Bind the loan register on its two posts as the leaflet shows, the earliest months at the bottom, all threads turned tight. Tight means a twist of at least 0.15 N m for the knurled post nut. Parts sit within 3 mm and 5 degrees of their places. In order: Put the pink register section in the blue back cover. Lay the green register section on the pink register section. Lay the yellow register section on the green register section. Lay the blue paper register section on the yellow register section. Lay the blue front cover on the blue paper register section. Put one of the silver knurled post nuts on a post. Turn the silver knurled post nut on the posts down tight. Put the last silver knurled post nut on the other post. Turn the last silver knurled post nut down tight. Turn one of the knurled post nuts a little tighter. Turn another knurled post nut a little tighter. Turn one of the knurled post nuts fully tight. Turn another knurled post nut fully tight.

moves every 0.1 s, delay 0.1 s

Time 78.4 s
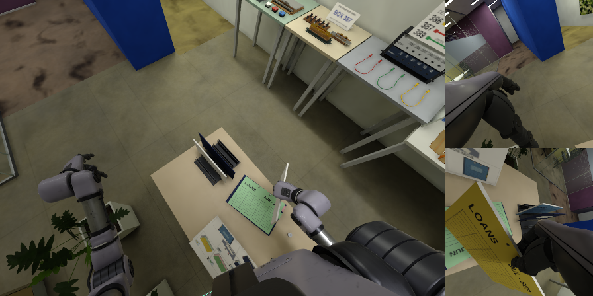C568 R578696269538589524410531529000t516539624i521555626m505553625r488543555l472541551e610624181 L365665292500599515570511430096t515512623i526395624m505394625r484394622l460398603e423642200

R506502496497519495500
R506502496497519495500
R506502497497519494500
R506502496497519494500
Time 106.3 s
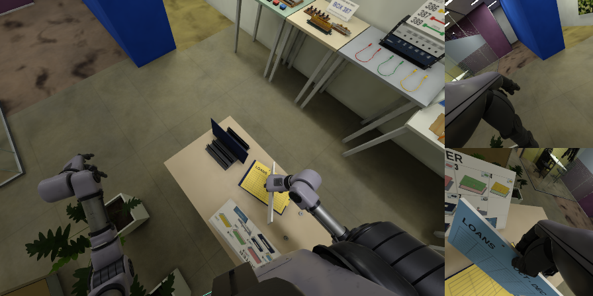C568 R563693272522598498403522512001t515539624i521555625m505554624r488543556l472540551e614629203 L361663292500599515571511430096t515512623i526395624m505394625r484394622l460398603e419640201

R504502494497518493500
R504502494497518493500
R503502495497519494500
R504502495497518494500
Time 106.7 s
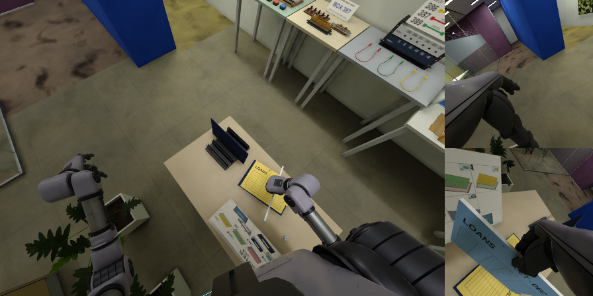C568 R565695269529595486413532539001t515539624i521555625m505554624r488543556l472540551e603633194 L361663292500599515571511430096t515512623i526395624m505394625r484394622l460398603e419640201

R504502495497518494500
R504502495498518493500
R504502494498518493500i498480490m500484490
R504502495497518494500
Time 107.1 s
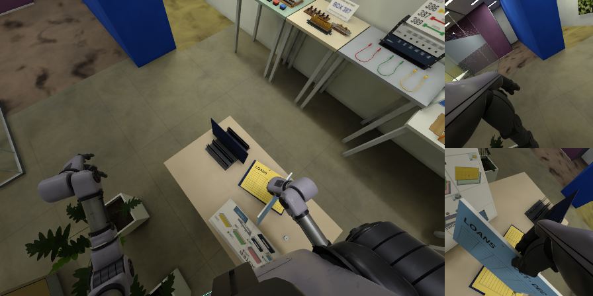C568 R567696266532591475430540558001t515538624i521555625m505553624r488543556l472540551e594635189 L361663292500599515571511430096t515512623i526395624m505394625r484394622l460398603e419640201

R504502495497518494500
R505502495497518494500
R504503495497518494500
R504502495497517494500
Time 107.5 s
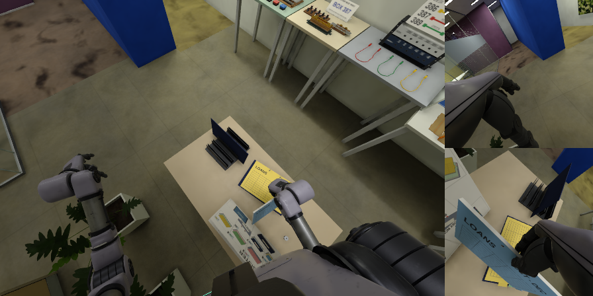C568 R568697264531588464448547571001t515538624i521555625m505553624r488543556l472540551e589636188 L361663292500599515571511430096t515512623i526395624m505394625r484394622l460398603e419640201

R504501496498515495500
R503501497498512495500
R503501497498509496500m500485491
R501501499499506498500
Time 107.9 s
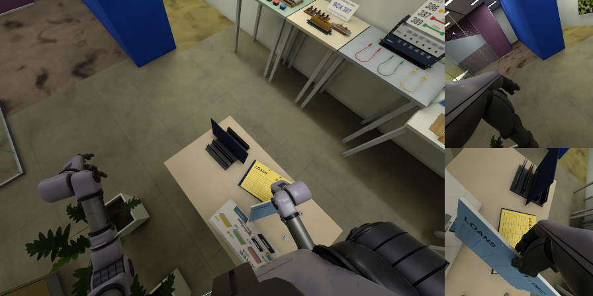C568 R570698261528585455468552579001t515538624i521555625m505553624r488543556l472540551e584637187 L361663292500599515571511430096t515512623i526395624m505394625r484394622l460398603e419640201

R502500499499503499500
R501499500
hold
hold
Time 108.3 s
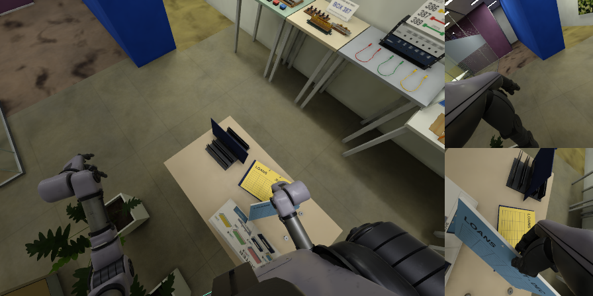C568 R570698261527584453474554580001t515538624i521555625m505553624r488543556l472540551e583637187 L361663292500599515571511430096t515512623i526395624m505394625r484394622l460398603e419640201

B501500499
B506501491
B516502477
B527504460
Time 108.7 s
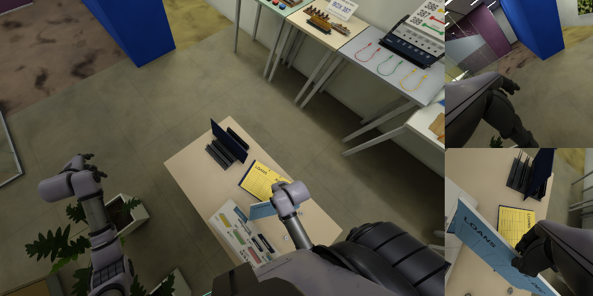C568 R570698261527584453474554580001t515538624i521555625m505553624r488543556l472540551e583637187 L361663293500599515571510430096t515512623i526395624m505394625r484394622l460398603e419640202

B537504445
B543505435
R500499501499500499500 B547505430
B548505429
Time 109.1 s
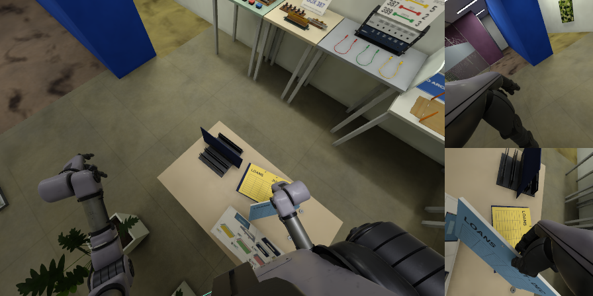C569 R571702258524584451479554582001t515538624i521555625m505553624r488543556l472540551e577641184 L364667303501599515566511426096t515512623i526395624m505394625r484394622l460398603e415644213

Rt504535481m500485492 B545504433
B540504439
B531504452
B521503467
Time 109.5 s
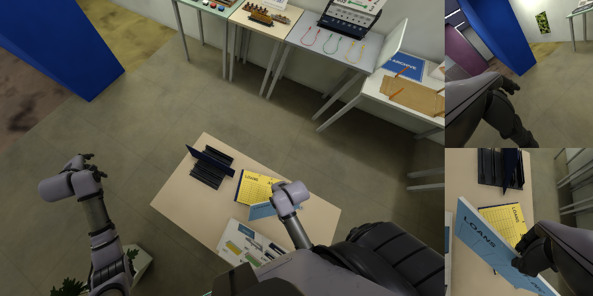C569 R571698258525584451478554581001t515538624i521555625m505553624r488543556l472540551e579637184 L364662300501599515567511427096t515512623i526395624m505394625r484394622l460398603e417640209

B511501483
B506502490
B511507481
B521513464
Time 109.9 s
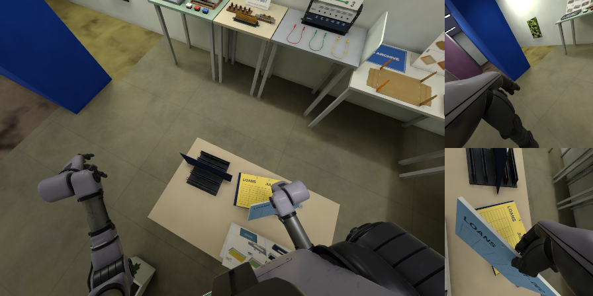C568 R569699259527583452476554581001t515538624i521555625m505553624r488543556l472540551e580639185 L360664295500599515569510429096t515512623i526395624m505394625r484394622l460398603e417642202

B531519448
B539522436
B543524430
B544524428
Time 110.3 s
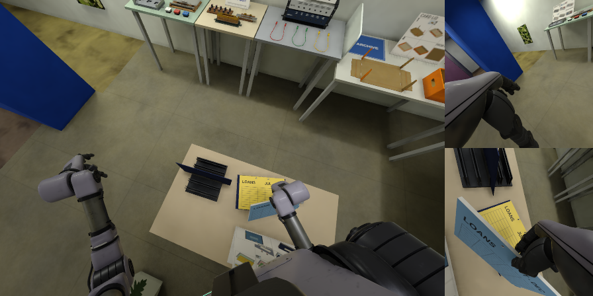C569 R569698258526584451477554581001t515538624i521555625m505553624r488543556l472540551e579637184 L361663297501599515568511428096t515512623i526395624m505394625r484394622l460398603e417641204

B541523431
B535520440
B528516452
B519511467
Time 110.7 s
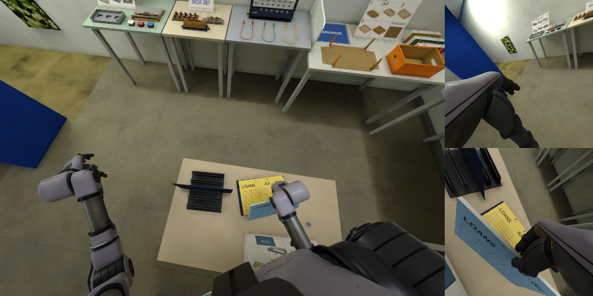C568 R573701260525584451478554581001t515538624i521555625m505553624r488543556l472540551e581640186 L365666302501599515567510427096t515512623i526395624m505394625r484394622l460398603e419644210

B510506484
hold
hold
hold
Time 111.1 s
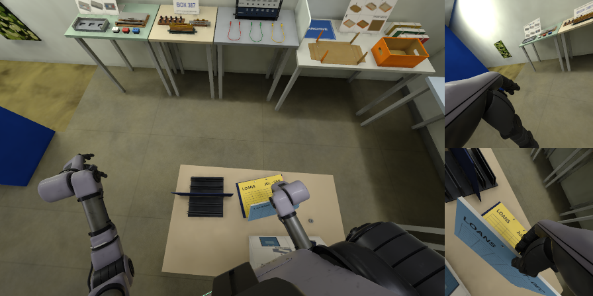C569 R572699259527583452475554580001t515538624i521555625m505553624r488543556l472540551e584638186 L363664292500599515570510430096t515512623i526395624m505394625r484394622l460398603e421641201

hold
hold
hold
R499505503
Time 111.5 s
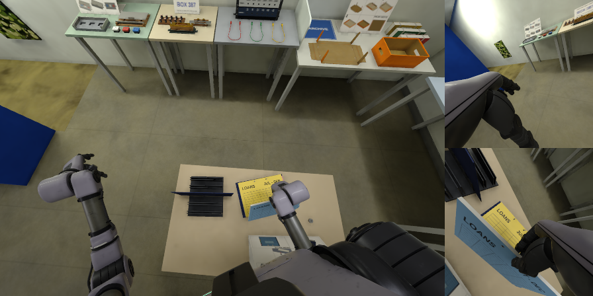C569 R572699259527583452475554580001t515538624i521555625m505553624r488543556l472540551e584638186 L363663293500599515570511430096t515512623i526395624m505394625r484394622l460398603e420641201

R498511505500501499500
R497517507500502498500
R496519507
R497515505500501499500
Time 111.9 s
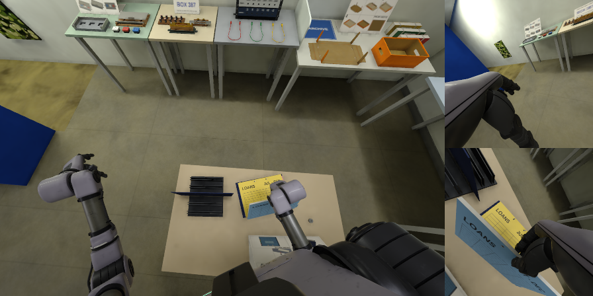C569 R571704261528583452477554581001t515538624i521555625m505553624r488543556l472540551e581640188 L363663293500599515570511430096t515512623i526395624m505394625r484394622l460398603e420641201

R499509503
R499506504498500499500
R498506510497500499500
R496509520494500499500m500486493
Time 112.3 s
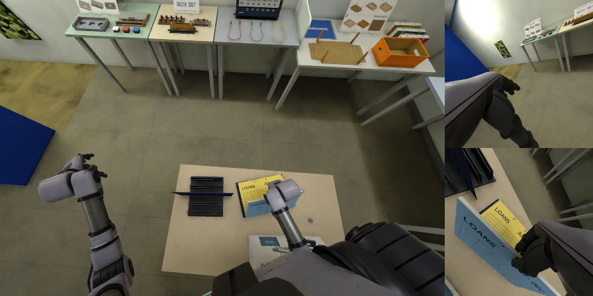C569 R570708263528582451478555580001t515538624i521555625m505553624r488543556l472540551e580641190 L363664293500599515570511430096t515512623i526395624m505394625r484394622l460398603e420641201

R496514526492500499500
R495519530490501498500
R494522531489501498500
R494525529489501498500
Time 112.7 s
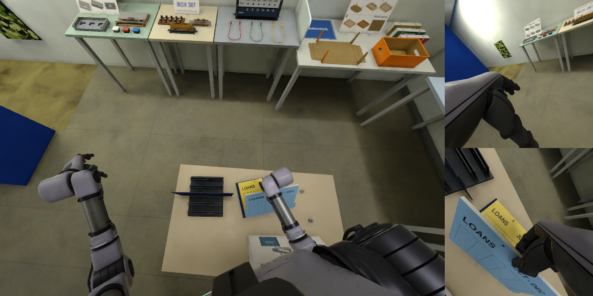C569 R569714272529576442480564574001t515539624i521555625m505554625r488543556l472540551e578648205 L363664293500599515570511430096t515512623i526395624m505394625r484394622l460398603e420641201

R495528528490500498500
R495530524490500498500m500484491
R495531522490500498500
R496529518491500498500
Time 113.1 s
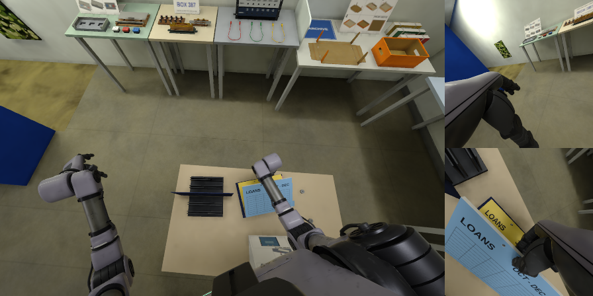C569 R567725283531565431483576563000t514539623i521555625m505555625r488543556l472540551e572652226 L363663293500599515570511430096t515512623i526395624m505394625r484394622l460398603e420641201

R497525514493500498500
R498519510495500499500
R499513506497500499500
R500506503t505533482m500482489
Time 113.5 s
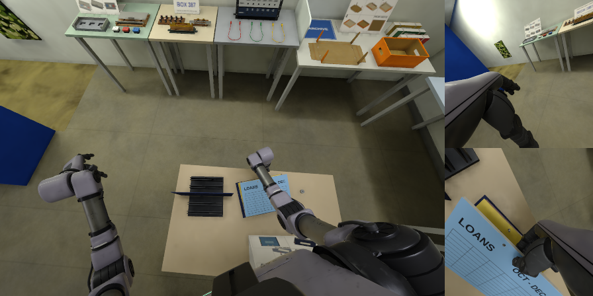C569 R565735289533555423485583553000t514540623i521555625m505555626r488543556l472540551e565652243 L363663293500599515570511430096t515512623i526395624m505394625r484394622l460398603e420641201

R500502501
hold
hold
hold
hold
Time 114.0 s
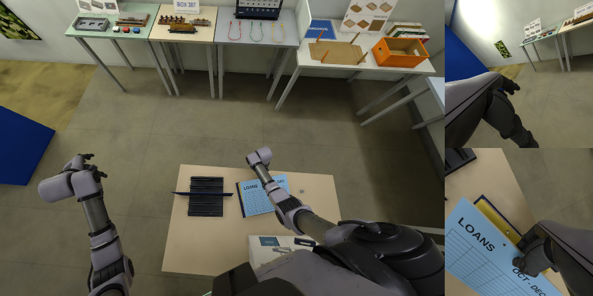C569 R565737290533554423485584552000t514540623i521556625m505556626r488543556l472540551e564651246 L363663293500599515570511430096t515512623i526395624m505394625r484394622l460398603e420641201

hold
R500500499t506532483i498479489m500481489
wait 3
R500506501502500502500
R499512502504500503500
R499518503505499504500
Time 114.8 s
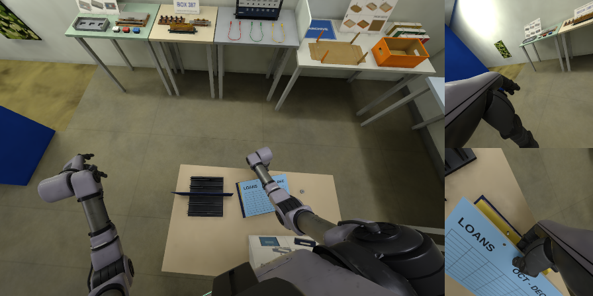C569 R565740290532557424484582554000t514540623i521556625m505556626r488543556l472540551e565651246 L363663293500599515570511430096t515512623i526395624m505394625r484394622l460398603e420641201

R499520503506498505500
R500516502505499504500t506531484i498478489m500480487
R500510501504500503500
hold
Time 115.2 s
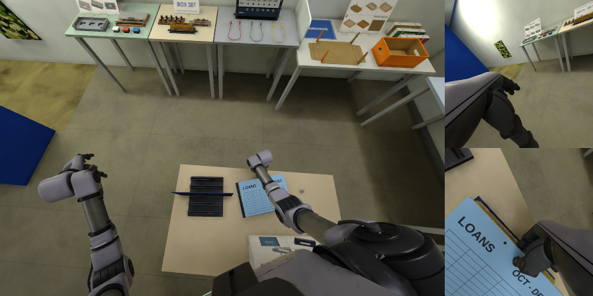C569 R565746291531561427479579558001t514541622i521557626m505557626r488543556l472540551e564651247 L363663293500599515570511430096t515512623i526395624m505394625r484394622l460398603e420641201

hold
Rt506529485i498475488m500478486
hold
R500501500
hold
R501502500
R501502500501500501500
R501502500
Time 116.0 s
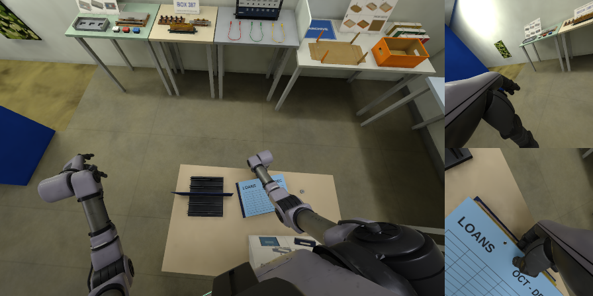C569 R565747291530562428478578558001t514541622i521558626m505557626r488543556l472540551e564651248 L363663293500599515570511430096t515512623i526395624m505394625r484394622l460398603e420641201

R500503500500500501500
R500504500499500500500
R500504500
R500504500
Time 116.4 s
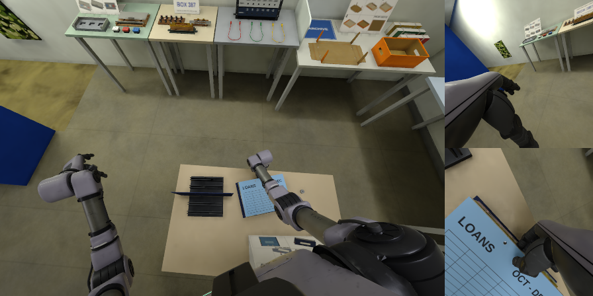C569 R565748291531560426479580556001t514541622i521558626m505557626r488543556l472540551e563650251 L363663293500599515570511430096t515512623i526395624m505394625r484394622l460398603e420641201

R500502500501500501500
hold
Rt506529486m500478485
hold
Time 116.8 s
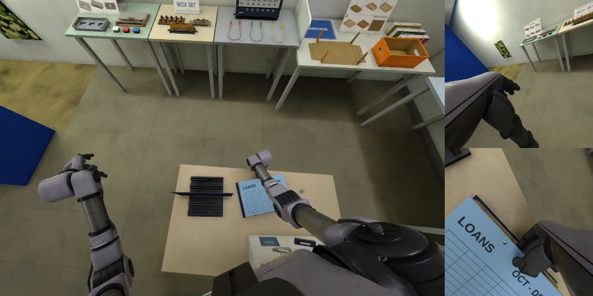C569 R565748291530560426479580556001t515541623i521557626m505556626r488543556l472540551e563650252 L363664293500599515570511430096t515512623i526395624m505394625r484394622l460398603e420641201

R500500500500500500500
hold
hold
hold
R500500500500500500500
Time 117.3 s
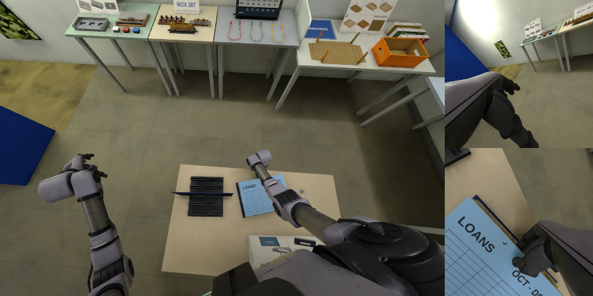C569 R565748291531559425479581555001t515541623i521557625m505556626r488543556l472540551e562650253 L363664293500599515570511430096t515512623i526395624m505394625r484394622l460398603e420641201

hold
Rm500477484
hold
Rt506527487i498477489m500479487
R500501500502500501500t503514495i499489496m500489494
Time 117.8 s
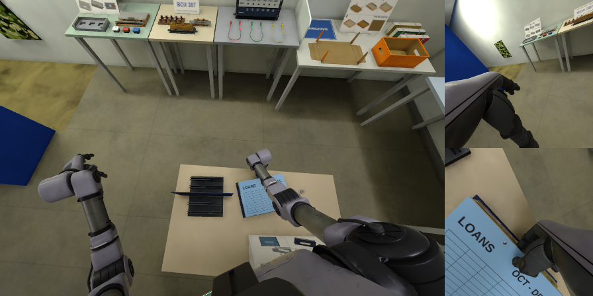C569 R565748291531558424480582554001t515541623i521557625m505556626r488543556l472540551e562649253 L363663293500599515570511430096t515512623i526395624m505394625r484394622l460398603e420641201

R500502499503500501500t499500500i500499500m500500501
R500502499503500501500t500499500i500501500m500501500
hold
Rt500499500i500500499m500501499
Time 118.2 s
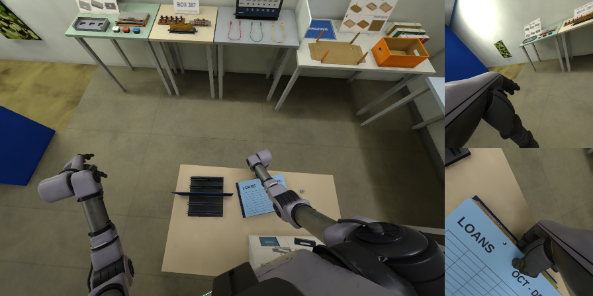C569 R565748292531560426479580556005t514538623i522560626m505557627r488543556l472540551e563650251 L363663293500599515570511430096t515512623i526395624m505394625r484394622l460398603e420641201

Rm500502499
Rt500495500i500504500m500507499r500500501l500500501
Rt501489501i501508500m500512499r500499505l500499504
Rt501484501i501510500m500517499r500497506l501498505
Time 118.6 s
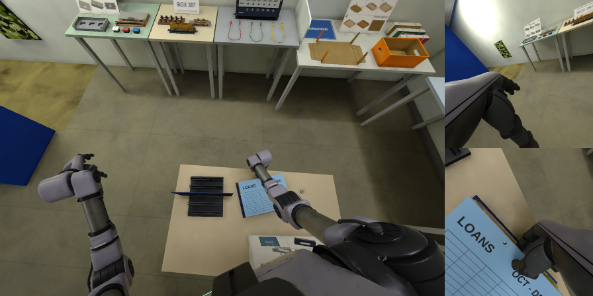C569 R565748291530560426479580556009t514535623i522561626m505558625r488543556l472540551e563650251 L363664293500599515570511430096t515512623i526395624m505394625r484394622l460398603e420641201

Rt501488501i501509500m500518500r500498507l501498506
Rt500495500i501509500m500517501r500499505
Rt500501500i501510501m500516502r500500504l500500503
Ri501510501m500515504l500500502
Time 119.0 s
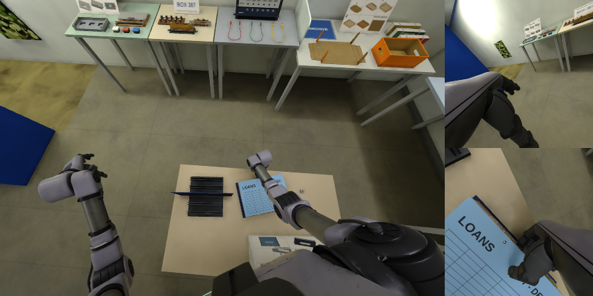C569 R565748292531561427479580557028t515524624i522565624m505567621r489540565l473538558e563650251 L363664293500599515570511430096t515512623i526395624m505394625r484394622l460398603e420641201

Ri501511502
R500502499i501511502m500514505
R499501500i501512502m500515505
R499500501501500501500i501512502m500515506
R499499502503500501500i501512502m500515506
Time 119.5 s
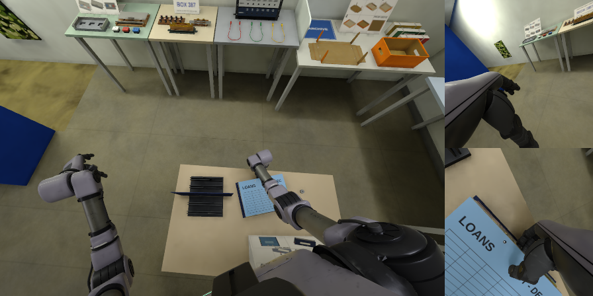C569 R565747292531561427479580557028t515524624i522567624m505569622r489540566l473538559e563650251 L363664293500599515570511430096t515512623i526395624m505394625r484394622l460398603e420641201

R499499504506500502500i501512502m500515506
R498500505509501502500
R499500504511501502500
R499500502511500502500m500496499
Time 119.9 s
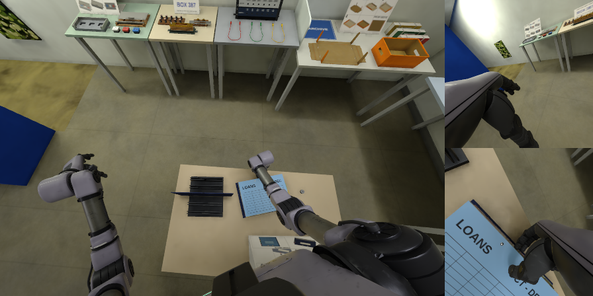C569 R564747294528569433477573565038t515524624i523574626m505582629r489540566l473538559e565651245 L363663293500599515570511430096t515512623i526395624m505394625r484394622l460398603e420641201

R500497502i500496500m500488497
R500495502500500500500i499491499m500488497
R500492502495500499500m500492498
R500488501492500499500m500497499
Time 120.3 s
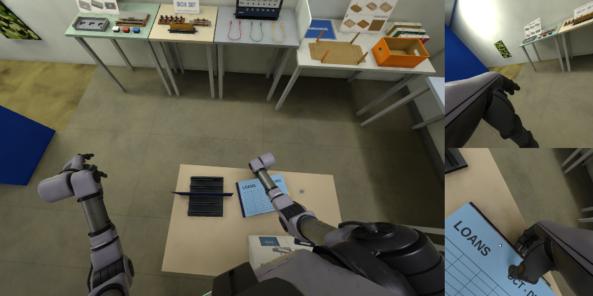C569 R564746294528573437476569569033t515524624i523572626m505571626r489540566l473538559e567652240 L363663293500599515570511430096t515512623i526395624m505394625r484394622l460398603e420641201

R500487501490500498500i500498500
R500488501491500498500
R499491501493500499500
R500493500494500499500
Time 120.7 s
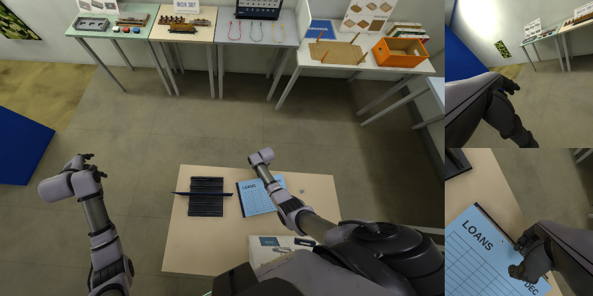C569 R564740294530563428478577559030t515525624i522569626m505569625r489540566l473538559e566651246 L363663293500599515570511430096t515512623i526395624m505394625r484394622l460398603e420641201

R500496500
hold
hold
hold
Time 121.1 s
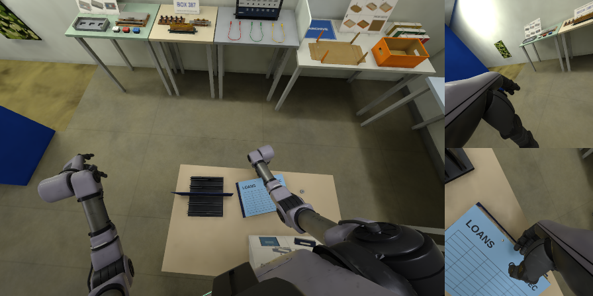C569 R564739294530561426478579557030t515525624i522569626m505569625r489540566l473538559e566651247 L363663293500599515570511430096t515512623i526395624m505394625r484394622l460398603e420641201

Rt500499500i500499500
R500502501502500500500t500503500i500497500m500496500
R499504501504500501500t500504499i500497499m500498499
R499508501507500502500t501516496i499492498m500493498r500500498l500500498
R498510501509500502500t500501500i500499500m500499500r500500501l500500501
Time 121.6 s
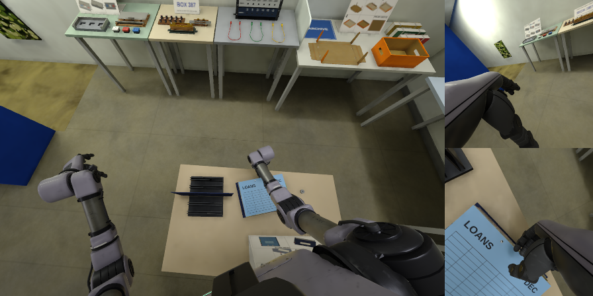C569 R564741295529565430478576561021t515530623i522565625m505566624r489540565l473538559e566651245 L363663293500599515570511430096t515512623i526395624m505394625r484394622l460398603e420641201

R498511502511500502500t500504500i500498500m500498500r500500499l500500501
R498511502511500502500t501510497i500494498m500494498r500500498l500500499
R499510502511500502500t500496501i500502500m500501500r500500501l500500501
R499510502510500502500i500503501m500502501l500500501
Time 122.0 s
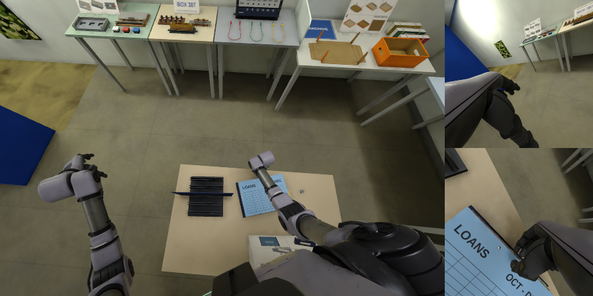C569 R563745296527576440476565572008t516538622i522560623m505561623r489540564l473538558e567652240 L363663293500599515570511430096t515512623i526395624m505394625r484394622l460398603e420641201

R499511502509500502500r500500502l500500501
R499510501507500501500
R499507500
R499505500
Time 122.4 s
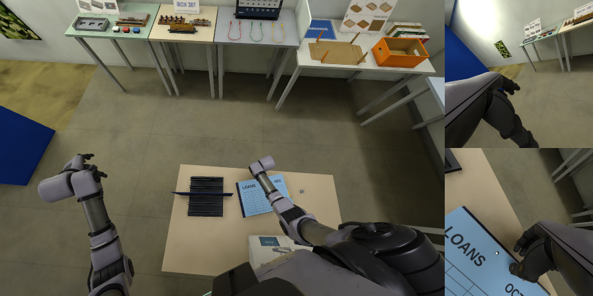C569 R563749297526581448475558577023t515528624i522566625m505565625r489540566l473538560e568652237 L363663293500599515570511430096t515512623i526395624m505394625r484394622l460398603e420641201

R500503499501500500500
Rt500501500
R501502496
R501502496t500502500
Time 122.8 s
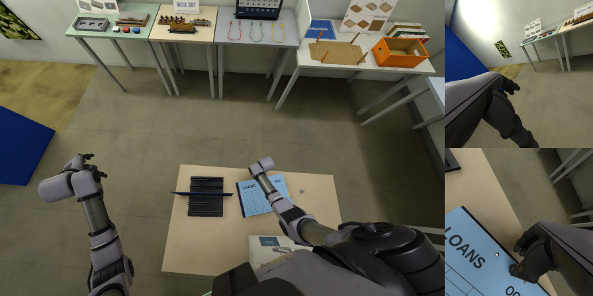C569 R563750297526582449474557578024t515526624i522566625m505565625r489540566l473538560e567652237 L363664293500599515570511430096t515512623i526395624m505394625r484394622l460398603e420641201

R501502495
R501500497
hold
R502500500
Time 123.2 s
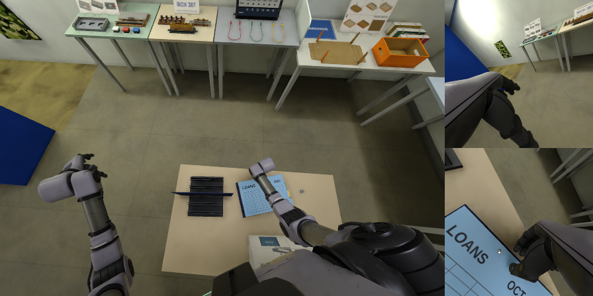C569 R563750296526582449475557578023t515528624i522566625m505565625r489540566l473538560e568652236 L363663293500599515570511430096t515512623i526395624m505394625r484394622l460398603e420641201

R499500500
R497499500
R497497500
R501495501
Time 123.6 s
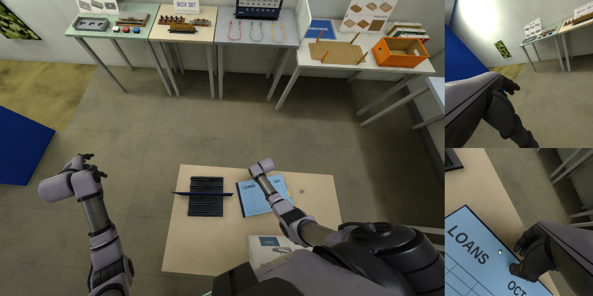C569 R562750296526582449474557578023t515528624i522566625m505565625r489540566l473538560e567652236 L363663293500599515570511430096t515512623i526395624m505394625r484394622l460398603e420641201

R502490502499500500500
R501486503498500500500
R499486504494500499500
R499488504489500498500
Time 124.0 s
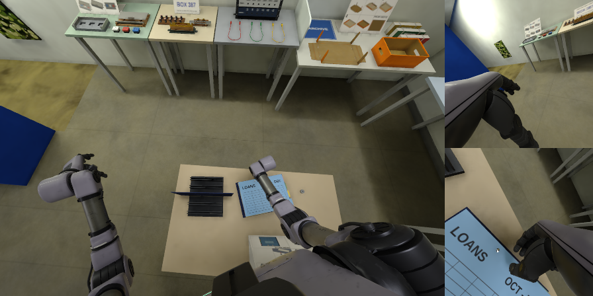C569 R563746297526581447475559577023t515528624i522566625m505565625r489540566l473538560e569652235 L363663293500599515570511430096t515512623i526395624m505394625r484394622l460398603e420641201

R499489506486500497500
R499489505486500497500
R499491504487500498500
R500493503489500498500
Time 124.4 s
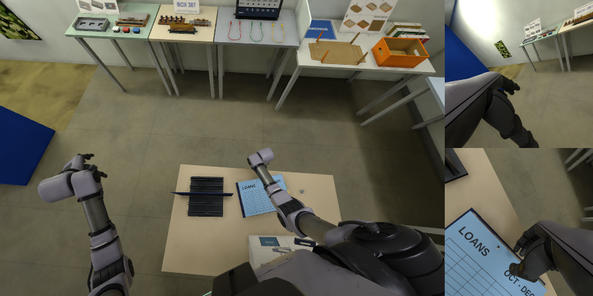C569 R562741298529569433477573565023t515528624i522566625m505565625r489540566l473538560e566651244 L363663293500599515570511430096t515512623i526395624m505394625r484394622l460398603e420641201

R500495503492500498500
R500497501495500499500
R500498500497500500500
hold
